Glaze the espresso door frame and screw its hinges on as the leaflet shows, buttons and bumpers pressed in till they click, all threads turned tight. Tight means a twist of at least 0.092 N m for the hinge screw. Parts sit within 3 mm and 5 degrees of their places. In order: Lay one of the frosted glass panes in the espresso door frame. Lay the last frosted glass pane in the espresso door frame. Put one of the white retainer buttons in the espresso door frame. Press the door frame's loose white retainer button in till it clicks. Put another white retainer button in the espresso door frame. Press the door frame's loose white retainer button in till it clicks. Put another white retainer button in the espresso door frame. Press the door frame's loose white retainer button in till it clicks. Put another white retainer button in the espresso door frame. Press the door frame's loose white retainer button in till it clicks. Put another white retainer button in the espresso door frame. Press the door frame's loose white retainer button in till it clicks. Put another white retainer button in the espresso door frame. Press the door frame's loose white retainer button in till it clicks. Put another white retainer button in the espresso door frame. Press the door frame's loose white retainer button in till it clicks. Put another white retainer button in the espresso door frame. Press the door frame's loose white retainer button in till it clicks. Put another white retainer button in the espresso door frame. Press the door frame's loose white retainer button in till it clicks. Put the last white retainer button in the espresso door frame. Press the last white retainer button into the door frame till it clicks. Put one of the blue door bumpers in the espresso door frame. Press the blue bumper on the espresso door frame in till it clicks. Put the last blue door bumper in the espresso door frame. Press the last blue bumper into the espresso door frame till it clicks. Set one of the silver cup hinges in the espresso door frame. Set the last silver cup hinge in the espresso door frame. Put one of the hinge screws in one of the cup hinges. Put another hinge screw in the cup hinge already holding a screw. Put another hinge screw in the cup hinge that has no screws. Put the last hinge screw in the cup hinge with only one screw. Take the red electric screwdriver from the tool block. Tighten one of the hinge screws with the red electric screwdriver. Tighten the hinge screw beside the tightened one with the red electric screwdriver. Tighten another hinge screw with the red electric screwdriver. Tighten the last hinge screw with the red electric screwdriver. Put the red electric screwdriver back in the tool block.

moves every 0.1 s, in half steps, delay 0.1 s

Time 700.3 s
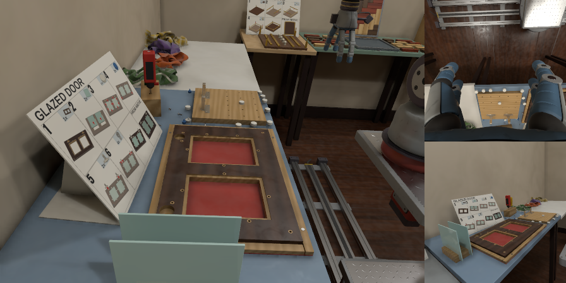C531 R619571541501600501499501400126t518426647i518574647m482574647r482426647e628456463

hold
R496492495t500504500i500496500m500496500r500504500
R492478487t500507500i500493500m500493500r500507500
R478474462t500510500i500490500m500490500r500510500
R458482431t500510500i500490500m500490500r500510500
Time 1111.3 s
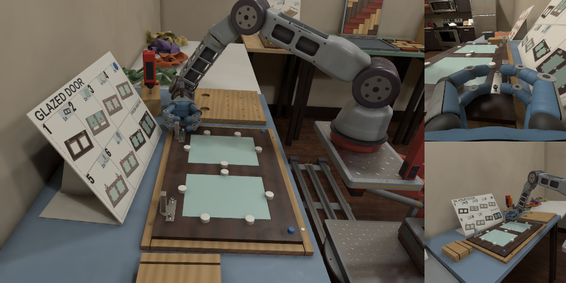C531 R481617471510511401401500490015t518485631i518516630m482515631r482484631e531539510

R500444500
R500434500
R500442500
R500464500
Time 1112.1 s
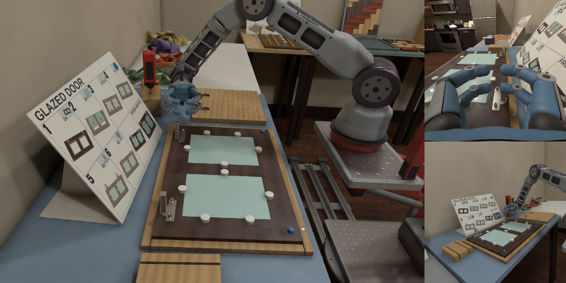C531 R481602471510511401401500490015t518485631i518516630m482515631r482484631e535528508

Rt500499500i500500501
Rt500493506i500507507m500507506r500493506
Rt500478515i500524516m500524516r500476516
Rt500457517i500539517m500540517r500460517
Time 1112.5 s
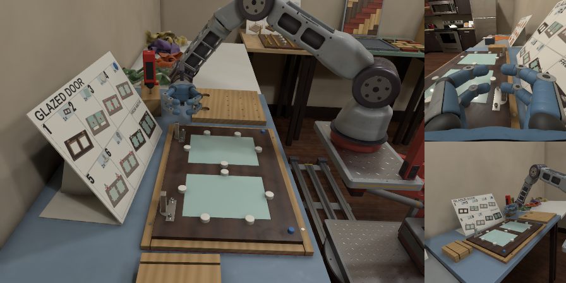C531 R481602471510511401401500490022t518481634i518519634m482519634r482481634e535528508

Rt500451510i500546510m500546510r500454510
Ri500533502m500533502
Rt500482497i500522497m500522497r500478497
Rr500490498
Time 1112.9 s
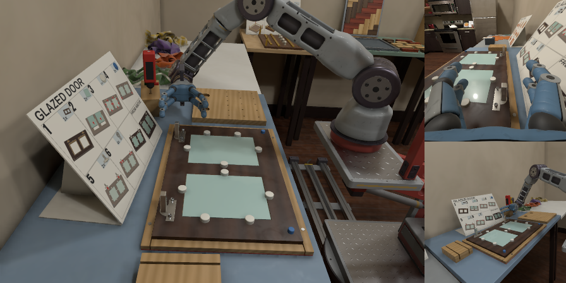C531 R481603471510511401401500490121t518430648i518566648m482566648r482434648e535528508

hold
Rm500502500
R500498500502500501500t500506500i500498500m500497500r500502500
R499486502504500505500t500512500i500494500m500493500r500506500
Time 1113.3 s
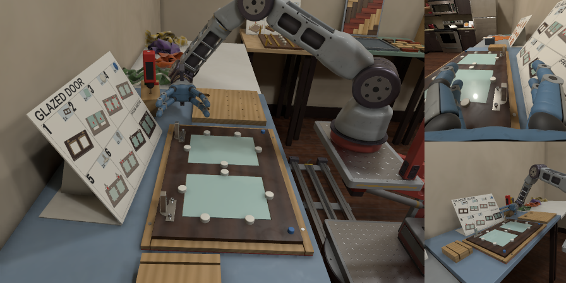C531 R481603471510511401401500490126t518427646i518573646m482574646r482426647e535528508

R498474503509498511500t500513500i500490500m500490500r500509500
R497466508515496520500t500509500i500489500m500490500r500510500
R495466514522494528500t500506500i500489500m500490500r500510500
R495468521524494532500t500504500i500490500m500489500r500511500
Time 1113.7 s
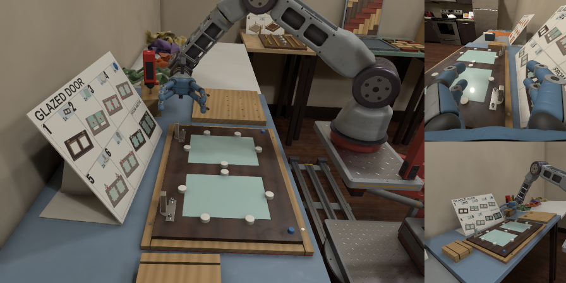C531 R481598472510520403401490487105t518441647i518562647m482562647r482437647e538523507

R493472524524492532500t500504500i500489500m500489500r500511500
R493474527524492532500t500504500i500489500m500488500r500511500
R491476526525492530500t500506500i500488500m500488500r500511500
R493476527525492530500t500507500i500488500m500488500r500511500
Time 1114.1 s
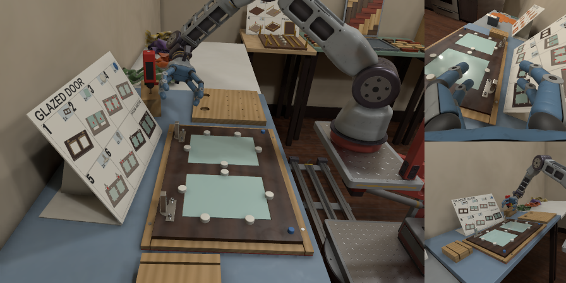C531 R479592477509539408407471479087t518446647i518549647m482549647r482450647e543513505

R492478529525490530500t500508500i500495500m500495500r500510500
R492478529525488530500t500508500i500495500m500495500r500504500
R491480530526488529500t500508500i500497500m500497500r500504500
R491482530526488529500t500497500i500498500m500498500
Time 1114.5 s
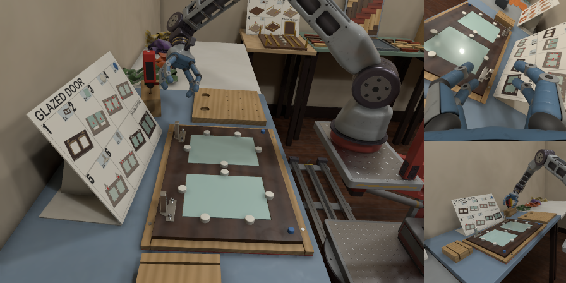C531 R477588483505556417416457466069t518456647i518541647m482541647r482459647e549506504

R491484530526488529500t500502500i500491499m500491499r500510499
R491484530527486527500t500502500i500499500m500499500r500501500
R491484530527484527500
R492484531527484527500t500501500i500502500m500502500r500497500
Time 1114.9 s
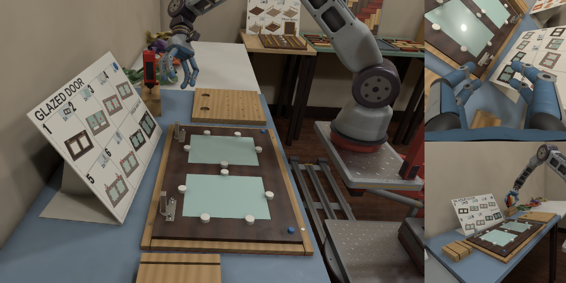C531 R475585490500571430429450450062t518458647i518536646m482536646r482465647e553500501

R491484533529484525500t500503500i500501500m500502500
R491484533528482523500m500501500
R490486532528480523500
R490488532528480523500
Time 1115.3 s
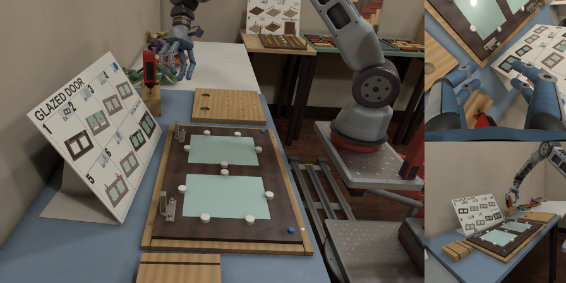C531 R473582497494583445446451432060t518461647i518537646m482538647r482462647e558495499

R491488533528480523500
R490488535527480521500
R490490535528478520500
R490490535529476518500
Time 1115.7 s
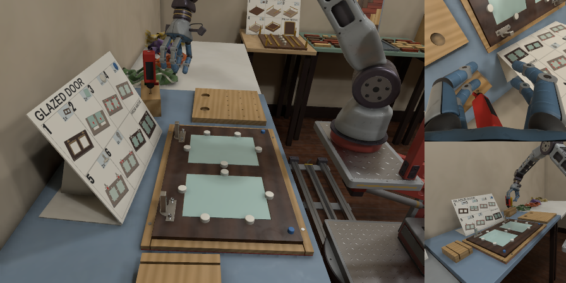C531 R471580505487591460464458417060t518462647i518537646m482538647r482462647e561492497

R490492535529476518500
R490492535530476517500
R490492535528476515500
R489494536530476514500
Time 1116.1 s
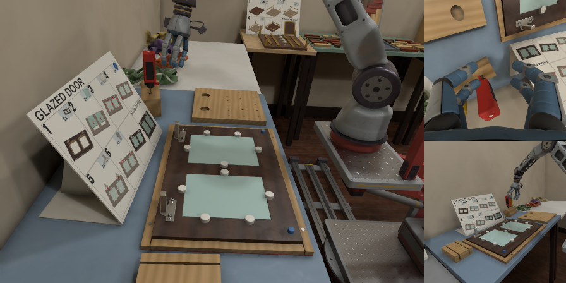C531 R469578512481596477484474405060t518462647i518537646m482538647r482462647e564489495

R488498538528476513500
R489502536526474511500
R491506533526476509500
R494508523521482505500
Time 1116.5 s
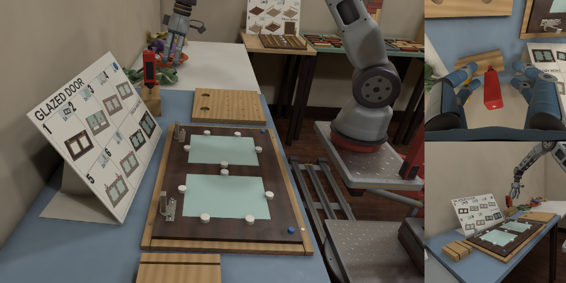C531 R467578521476597492503492400060t518462647i518537646m482538647r482462647e565488494

R495510511513488502500
R499508504504494501500
hold
hold
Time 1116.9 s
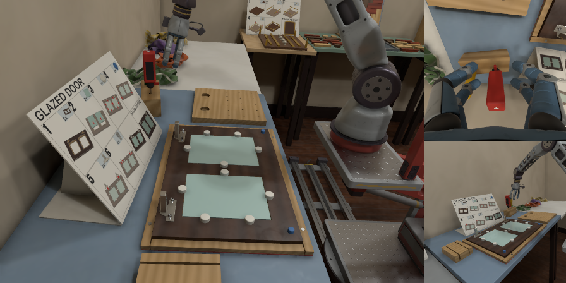C531 R466580523475597498511500401060t518462647i518537646m482538647r482462647e565488493

hold
R486510500500496500500
R468520500500494500500
R452530498500492500500
R444528497502492501500
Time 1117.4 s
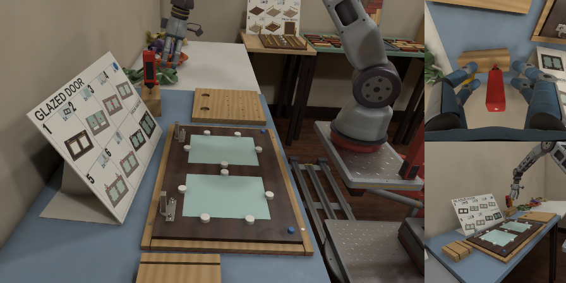C531 R463582523475597497513500401060t518462647i518537646m482538647r482462647e562490494

R439526493502494501500
R444520492
R456512493
R467508494
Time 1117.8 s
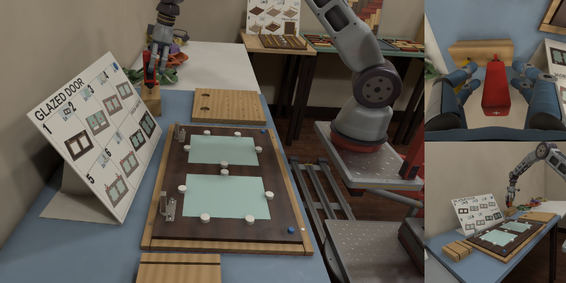C531 R451587522475597497517501401060t518462647i518537646m482538647r482462647e553499495

R483504496
hold
hold
R500500500t500502500i500498500m500498500r500502500
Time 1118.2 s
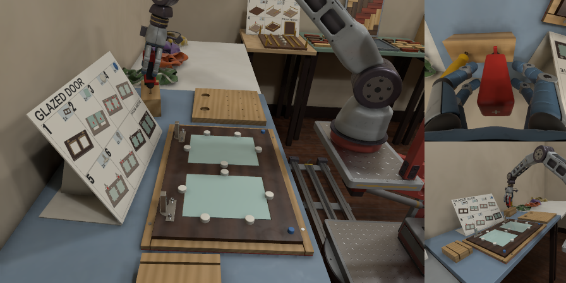C531 R447588521475597497517501401060t518462647i518537646m482538647r482462647e549502495

Rt500505500i500495500m500495500r500505500
Rt500505500
Rt500505500i500495500m500495500r500505500
Rt500505500i500495500m500495500r500505500
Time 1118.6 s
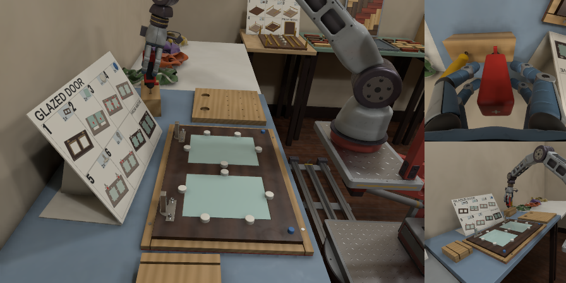C531 R447588521475597497517501401052t518466647i518534646m482534647r482466647e549502495

Rt500505500i500495500m500495500r500505500
Rt500506500i500495500m500495500r500505500
Rt500506500i500495500m500495500r500505500
Rt500506500i500495500m500495500r500505500
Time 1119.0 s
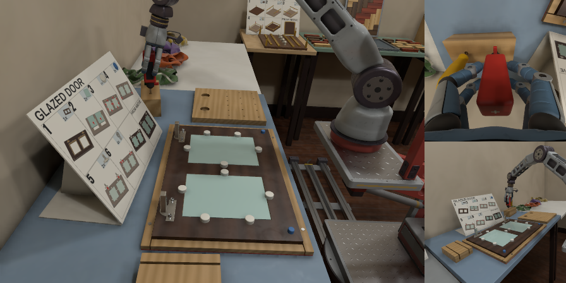C531 R447588521475597497517501401041t518472647i518529647m482529647r482472647e550502495

Rt500500499i500501500m500499500r500505500
Rt500507498i500491498m500490498r500509498
Rt500519493i500474491m500474491r500524491
Rt500529488i500460481m500460481r500537481
Rt500530487i500458479m500458479r500540479
Rr500539480
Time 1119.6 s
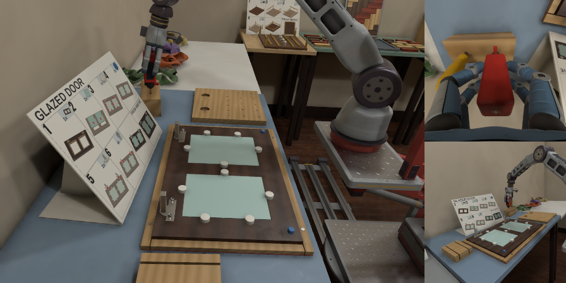C531 R447588521475597497517501401036t518475646i518527646m482526646r482476646e549502495

Rt500527489i500462483m500463483r500535484
Rt500521492i500470488m500471488r500527489
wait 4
R500496500
hold
hold
hold
R500480500
R500462500
